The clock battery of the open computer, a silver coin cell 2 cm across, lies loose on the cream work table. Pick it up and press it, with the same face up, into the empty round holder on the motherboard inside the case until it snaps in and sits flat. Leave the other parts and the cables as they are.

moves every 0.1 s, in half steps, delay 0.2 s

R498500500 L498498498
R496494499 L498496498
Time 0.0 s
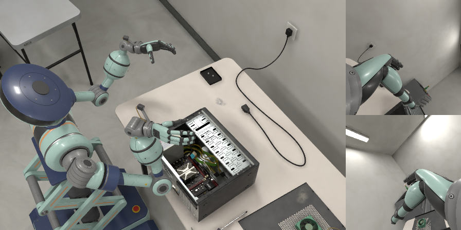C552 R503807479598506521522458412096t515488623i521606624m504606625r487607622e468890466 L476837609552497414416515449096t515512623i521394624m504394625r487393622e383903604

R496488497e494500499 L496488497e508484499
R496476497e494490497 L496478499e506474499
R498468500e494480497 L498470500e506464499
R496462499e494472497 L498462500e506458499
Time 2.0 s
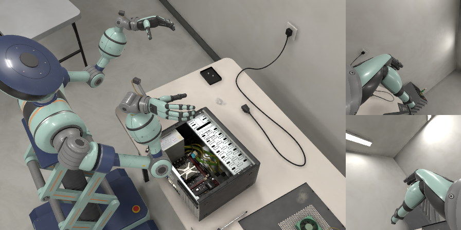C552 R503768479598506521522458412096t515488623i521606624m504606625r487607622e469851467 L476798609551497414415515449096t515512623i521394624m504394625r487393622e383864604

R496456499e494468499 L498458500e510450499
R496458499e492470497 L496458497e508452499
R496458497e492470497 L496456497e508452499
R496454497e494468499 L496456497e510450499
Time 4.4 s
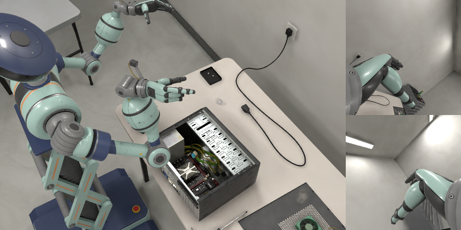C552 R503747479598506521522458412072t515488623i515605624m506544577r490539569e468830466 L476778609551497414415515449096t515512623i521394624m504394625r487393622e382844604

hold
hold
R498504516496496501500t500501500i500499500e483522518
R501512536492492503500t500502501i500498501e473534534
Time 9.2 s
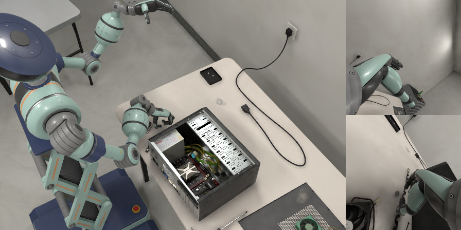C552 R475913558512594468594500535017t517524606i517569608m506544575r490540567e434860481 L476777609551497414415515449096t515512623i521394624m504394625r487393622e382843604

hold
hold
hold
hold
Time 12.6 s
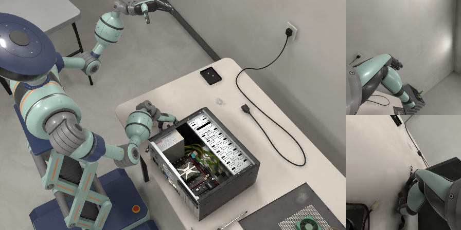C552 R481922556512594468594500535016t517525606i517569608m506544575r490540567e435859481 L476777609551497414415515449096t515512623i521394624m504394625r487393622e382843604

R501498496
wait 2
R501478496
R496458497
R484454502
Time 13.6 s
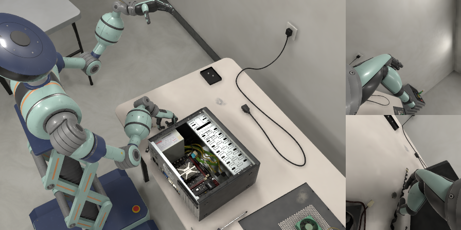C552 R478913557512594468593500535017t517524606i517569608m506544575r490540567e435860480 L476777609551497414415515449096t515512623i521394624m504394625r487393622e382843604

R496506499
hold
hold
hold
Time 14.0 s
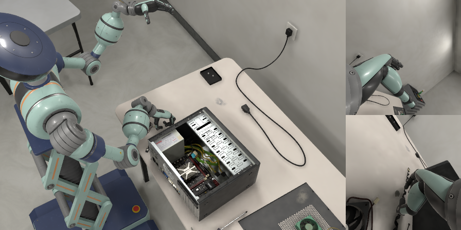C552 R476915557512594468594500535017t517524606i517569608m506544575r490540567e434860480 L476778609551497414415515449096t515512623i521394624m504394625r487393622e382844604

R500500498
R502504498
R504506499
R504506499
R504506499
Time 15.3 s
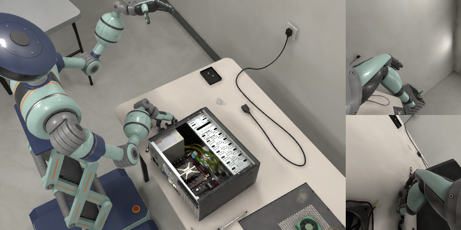C552 R479920557512594468594500535017t517524606i517569608m506544575r490540567e433860481 L476778609551497414415515449096t515512623i521394624m504394625r487393622e382844604

R496506499
R496506499
R498506498
R496496497 L496498497
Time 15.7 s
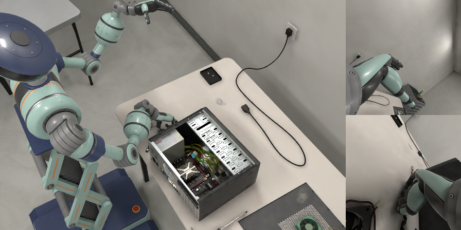C552 R479922557512594468594500535017t517524606i517569607m506544575r490540567e433860482 L476778609551497414415515449096t515512623i521394624m504394625r487393622e382844604

hold
hold
R500498498
hold
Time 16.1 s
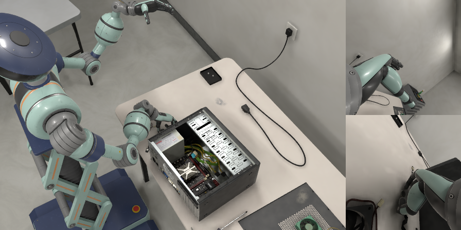C552 R478922557512594468594500535017t517524606i517569607m506544575r490540567e433860482 L476778609551497414415515449096t515512623i521394624m504394625r487393622e382844604

hold
Rt500502500i500498500 L496498497
Rt500505500i500495500
hold
Ri500495500
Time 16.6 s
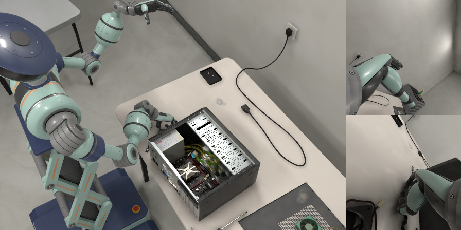C552 R479922557512594468594500535015t517525606i517568607m506544575r490540567e433860482 L476778609551497414415515449096t515512623i521394624m504394625r487393622e382844604

Ri500495500
Rt500501500i500495500
Rt501502500i501495500
Rt501503500i501495500
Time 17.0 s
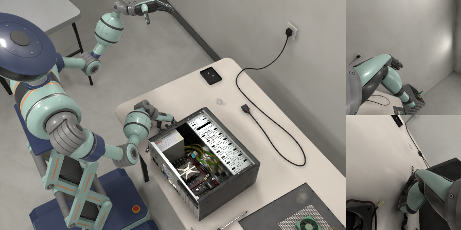C552 R479922557512594468594500535008t517530606i518562608m506544575r490540567e433860482 L476778609551497414415515449096t515512623i521394624m504394625r487393622e382844604

Rt500500499i500499500r500500499
Rt500503498i500497498m500500498r500500498
R498500498m500500497r500500497
Rt500505498i501495498m500500497r500500497
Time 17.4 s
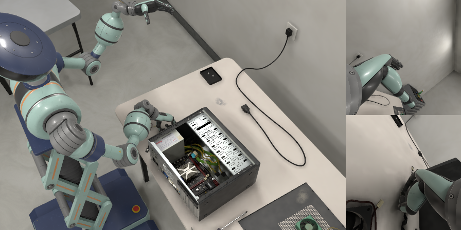C552 R479922557512594468594500535007t517530607i518560608m506544575r490540566e433860482 L476778609551497414415515449096t515512623i521394624m504394625r487393622e382844604

Rt500504498i501495498m500500497r500500497
Rm500500497r500500497
Rm500500497r500500497
R498498498
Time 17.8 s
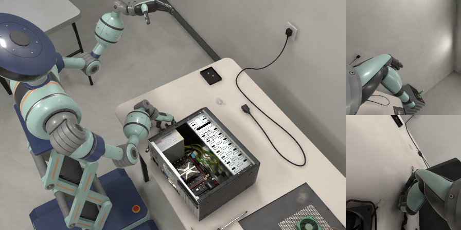C552 R479922557512594468594500535006t518531607i518561608m506544571r490540562e433860482 L476778609551497414415515449096t515512623i521394624m504394625r487393622e382844604

R498490498t500503498m500500497r500501497
R498480498
R498474498
R498470498m500501498r500501499
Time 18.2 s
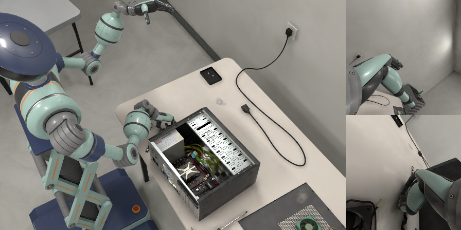C552 R479921557512594468594500535006t518531607i518561608m506544567r490541559e433860481 L476778609551497414415515449096t515512623i521394624m504394625r487393622e382844604

R498458498
R498446498
R498440498506500499500
R498436498514500498500
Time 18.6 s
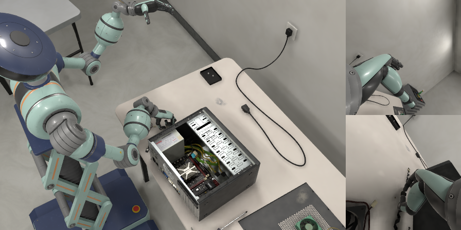C552 R479913557512594468594500535006t518531607i518561608m506545565r490542557e435860480 L476778609551497414415515449096t515512623i521394624m504394625r487393622e382844604

R497436493523500495500
R497432492531500492500e515500464
R497424492536500491500
R499420492536500491500
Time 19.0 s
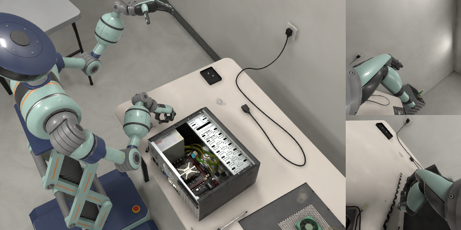C552 R479899557515597481593493535006t518531607i518561608m506545565r490542557e437861472 L476778609551497414415515449096t515512623i521394624m504394625r487393622e382844604

R500422488536500491500
R503426482536500491500
R508436473534500491500e511498451
R514442462531500492500
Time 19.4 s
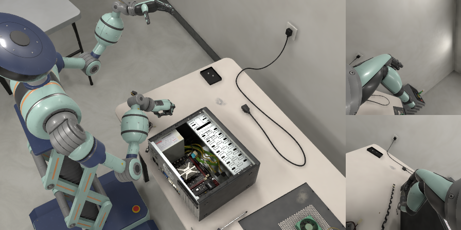C552 R479882556521597509592477531006t518531607i518561608m506545565r490542557e437862461 L476778609551497414415515449096t515512623i521394624m504394625r487393622e382844603

R524448443517506492500
R535452426505510495500
R540464417497512495500
R541478409495512495500e522476443
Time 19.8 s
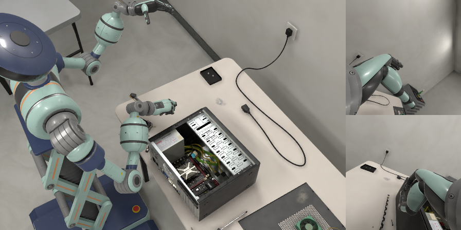C552 R484870546527593525591467524006t518531607i518561608m506545565r490542557e439861448 L476778609551497414415515449096t515512623i521394624m504394625r487393622e382844604

R542488405495512495500e518472434
R540492403494510497500e512472433
R538494402494512499500e509472437
R536498404492514503500e510472445
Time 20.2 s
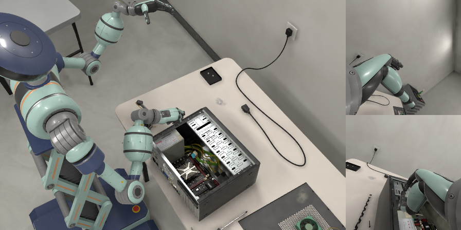C552 R494865526532593520592465517006t518531607i518561608m506545565r490542557e441855431 L476778609551497414415515449096t515512623i521394624m504394625r487393622e382843603

R534500404486516510500e516470460
R534500404481518518500e520468473
R532504402479520519500e521470481
R530506401479522519500e521470483
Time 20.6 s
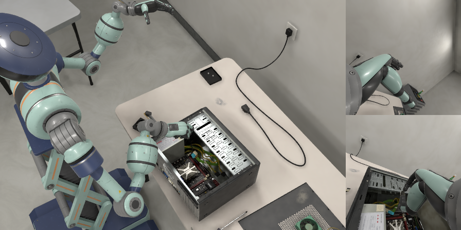C552 R502865505529595509595470510006t518531607i518561608m506545565r490542557e443848418 L476778609551497414415515449096t515512623i521394624m504394625r487393622e382844604

R528508401479522521500
R528506403481520521500
R523508414483518518500
R519506426486516514500
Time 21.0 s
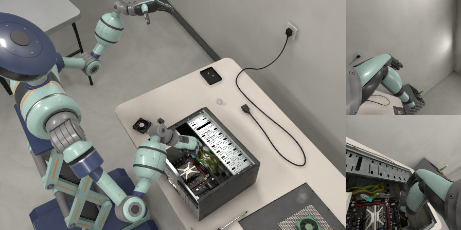C552 R509867483514599490599486497006t518531607i518561608m506545565r490542557e445841411 L476778609551497414415515449096t515512623i521394624m504394625r487393622e382844603

R514504443488512510500
R510502461491508507500
R503500480495504503500
hold
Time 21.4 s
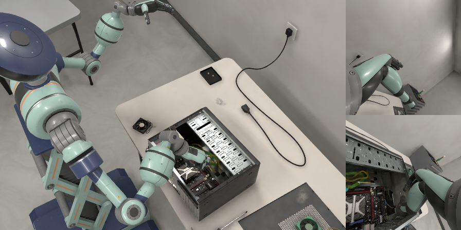C552 R513869469502598480599496488006t518531607i518561608m506545565r490542557e445838408 L476778609551497414415515449096t515512623i521394624m504394625r487393622e382844603

hold
hold
hold
R498516500498500502500
R498536500497500504500
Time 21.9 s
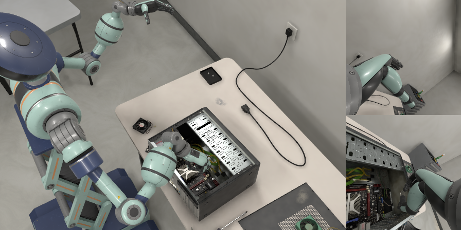C552 R513869467501598479599496487006t518531607i518561608m506545565r490542557e446837408 L476778609551497414415515449096t515512623i521394624m504394625r487393622e382844603

R498554502495502505500
R496566501495502507500
R496572501495502507500e506526539
R496578501493504509500e508526544
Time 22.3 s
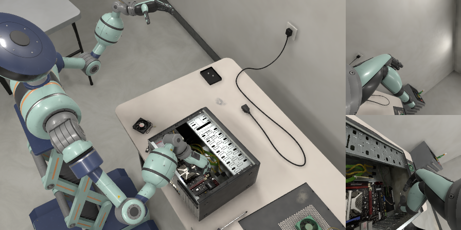C552 R513878468497597476599500486006t518531607i518561608m506545565r490542557e444841411 L476778609551497414415515449096t515512623i521394624m504394625r487393622e382844603

R498576502493504509500
R495572503493502507500
R496558501495502505500
R496546499495502505500
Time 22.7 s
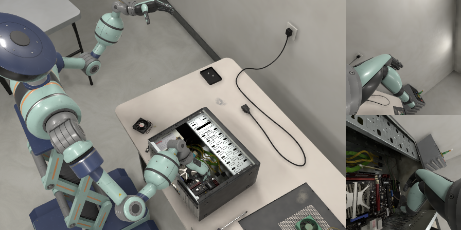C552 R513895468489595471598506484006t518531607i518561608m506545565r490542557e444846417 L476778609552497414415515449096t515512623i521394624m504394625r487393622e382844603

R496540501
R496534501t499502499i501494497
R496528499
R498520498
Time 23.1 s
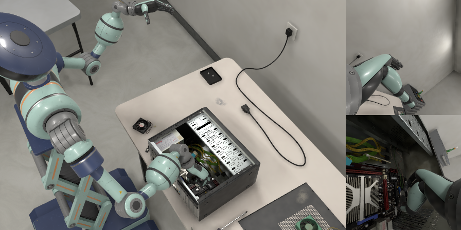C552 R512906469486594468598509483006t518531607i518561608m506545565r490542557e443849420 L476778609552497414415515449096t515512623i521394624m504394625r487393622e382844603

R498512498
hold
R496500499
hold
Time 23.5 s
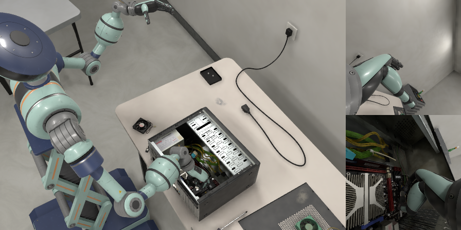C552 R513910469486594468598509483006t517531607i518560608m506545565r490542557e442850421 L476778609551497414415515449096t515512623i521394624m504394625r487393622e382844603

hold
hold
Re520494515
Re531480509
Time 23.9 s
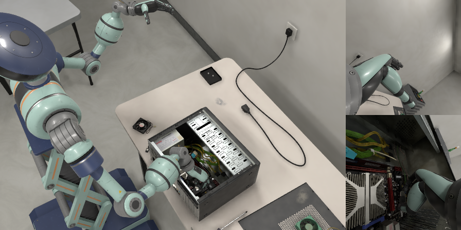C552 R512910469486594468598509483006t517531607i518560608m506545565r490542557e442850421 L476778609551497414415515449096t515512623i521394624m504394625r487393622e382844603

Re537472507
Re537472509
Re537472511
Re536472513
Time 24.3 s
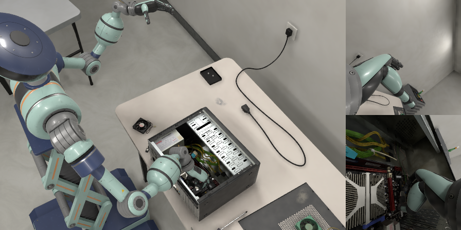C552 R512910469486594468598508483006t517531607i518560608m506545565r490542557e447844419 L476778609551497414415515449096t515512623i521394624m504394625r487393622e382844604

Re534474515
hold
hold
Rt500503497
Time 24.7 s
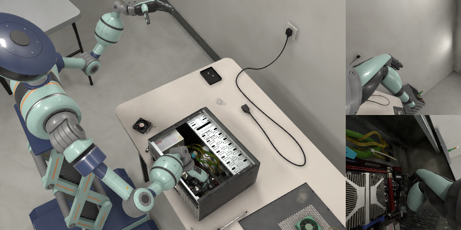C552 R512910469486594468598508483007t517531607i518560608m506545565r490542557e452838417 L476778609551497414415515449096t515512623i521394624m504394625r487393622e382844603

R498500498
R498506500
R500508500
R500510500
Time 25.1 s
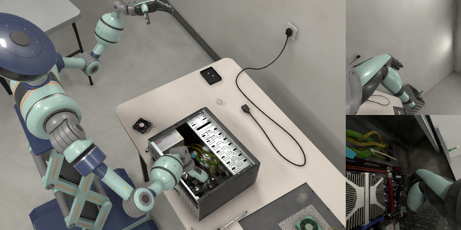C552 R513911469486594468598509483006t517531607i518560608m506545565r490542557e452838417 L476778609551497414415515449096t515512623i521394624m504394625r487393622e382844604

R500508500
R500510500e512506528
R500508500
R498508500
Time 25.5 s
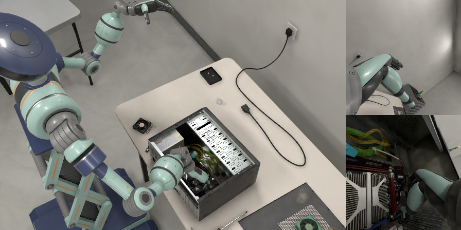C552 R513913469486594468598509483006t517531607i518560608m506545565r490542557e453839419 L476778609551497414415515449096t515512623i521394624m504394625r487393622e382844604

R496510499
R496510497
R496508497
R496506499
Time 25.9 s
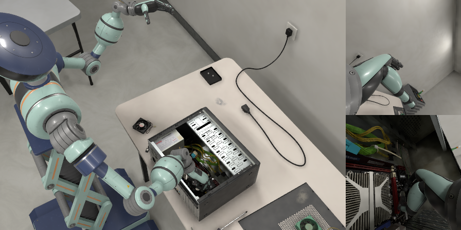C552 R513915469486594468598509483006t517531607i518560608m506545565r490542557e453840420 L476778609551497414415515449096t515512623i521394624m504394625r487393622e382844604

R496496499
hold
hold
L496498497
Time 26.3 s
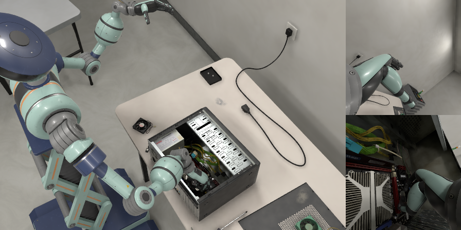C552 R513915469486594468598508483006t517531607i518561608m506545565r490542557e452840420 L476778609551497414415515449096t515512623i521394624m504394625r487393622e382844603

hold
R498498498
hold
hold
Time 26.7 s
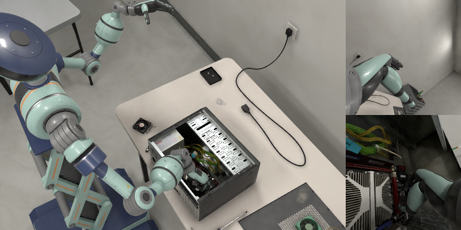C552 R513915469486594468598509483006t517531607i518561608m506545565r490542557e452840420 L475778609551497414415515449096t515512623i521394624m504394625r487393622e382844603

R496500499
hold
R496500499
R496500499
hold
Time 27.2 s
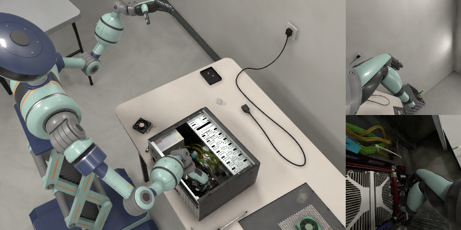C552 R513915469486594468598508483006t517531607i518561608m506545565r490542557e452840420 L476778609551497414415515449096t515512623i521394624m504394625r487393622e382844603

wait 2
Rt500502499i501497499
Rt500499500i500499500
Ri500501500
Rt500499500
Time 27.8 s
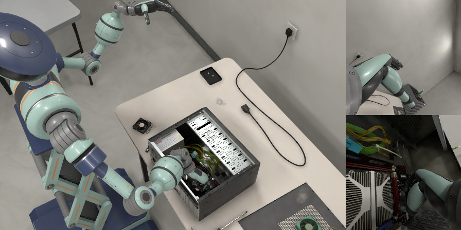C552 R513915469486594468598508483007t517531607i518561608m506545565r490542557e452840420 L476778609551497414415515449096t515512623i521394624m504394625r487393622e382844603

Rt500499500i500502500
Rt500498500i500503500
R498500498t500499500
Ri499503500
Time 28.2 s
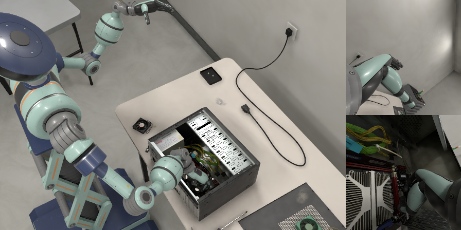C552 R513915469486594468598508483009t517529607i518562608m506545565r490542557e452840420 L476778609551497414415515449096t515512623i521394624m504394625r487393622e382844603

R498498498
R498492498i499502501
R498484498
R498474500m500499503r500499503
R498470500m500499505r500499505
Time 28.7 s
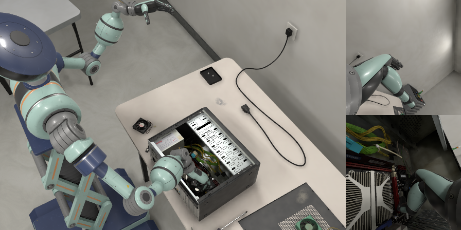C552 R513915469486594468598509483011t517529607i517565608m506545565r490542557e453839419 L476778609551497414415515449096t515512623i521394624m504394625r487393622e382844603

R498472498t500501499i500500499m500499507r500499506
R498480498m500500506r500499505
hold
Rm500500502r500500502
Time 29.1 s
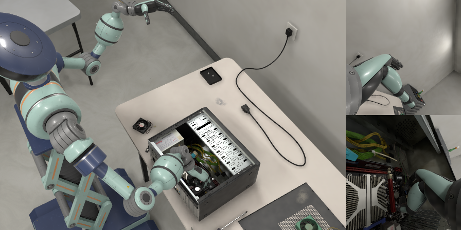C552 R513909469486594468598508483010t517529607i517565608m506543571r490541563e453837418 L476778609551497414415515449096t515512623i521394624m504394625r487393622e382844603

Ri500499500
Rr500500501
Rt504502501i500503502m500500502
Rt524514502i498522509m499500514r500499507
Rt542531496i501551507m497528545r499508533
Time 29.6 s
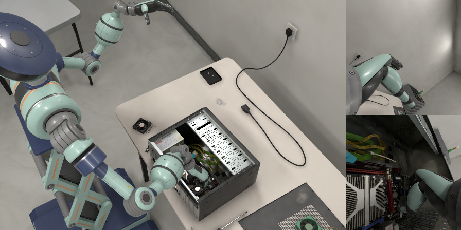C552 R513909469486594468598509483009t518530606i518565608m506543574r490540566e453837418 L476778609551497414415515449096t515512623i521394624m504394625r487393622e382844603

Rt543547482i506565493m497580544r495549553
Rt522554470i508554480m499601515r493594531
Rt498547469i509528482m501576486r494594496
Ri505510490r496557476
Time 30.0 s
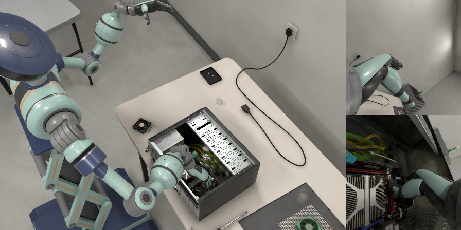C552 R513909470486594468598509483033t569576593i522633607m503616625r486588622e453837418 L476778609551497414415515449096t515512623i521394624m504394625r487393622e382844603

Rt493510492i501499501m500507494
Rt497493506i494477519m499479513r500496503
Rt494478514i491445530m499432515r502451522
Rt483464514i492419522m501404482r506409503
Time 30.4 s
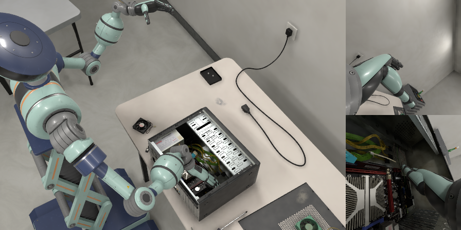C552 R513909470486594468598509483022t559602575i524637604m504642612r482642600e453837418 L476778609551497414415515449096t515512623i521394624m504394625r487393622e382844603

Rt471456503i497434508m503425454r507411463
Rt470462495i501462498m502466455r505449451
Rt481477494i501488498
Rt490489497i500495499m500499493
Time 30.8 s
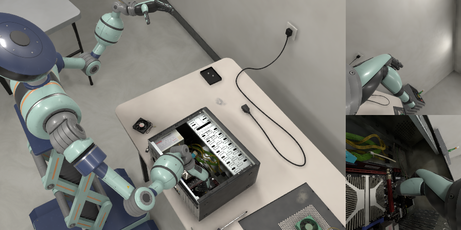C552 R513909470486594468598509483000t532556585i517555627m506544581r489541580e453837418 L476778609551497414415515449096t515512623i521394624m504394625r487393622e382844603

Rt497497497i500498499r500500494
R498500500t498498498i500495499r500500495
R498502502
R497504504
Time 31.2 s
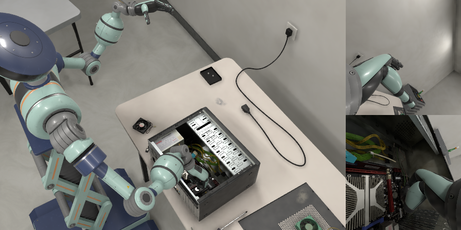C552 R513909470486594468598509483000t522545581i517550625m506543575r490540567e453838418 L476778609551497414415515449096t515512623i521394624m504394625r487393622e382844603

R497504504
R498504502
R496506499
R496506499
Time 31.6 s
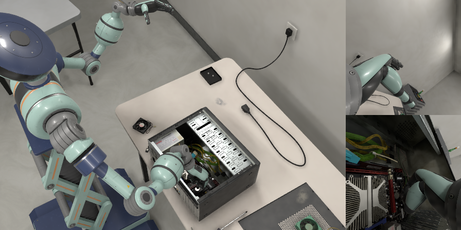C552 R513910471486594468598509483000t521544580i517548624m506543574r490540566e453838419 L476778609551497414415515449096t515512623i521394624m504394625r487393622e382844603

R498506500
R498504500
R496504497
R496506497
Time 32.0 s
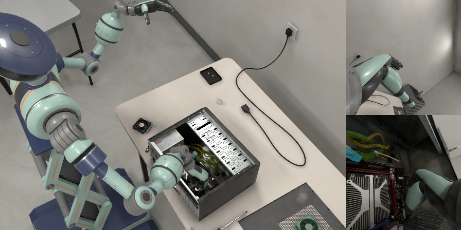C552 R513912471486594468598509483000t521544580i517548624m506543574r490540566e453839420 L476778609551497414415515449096t515512623i521394624m504394625r487393622e382844603

R498506498
R496506499i500501500
R496508499
R498498500i500502501
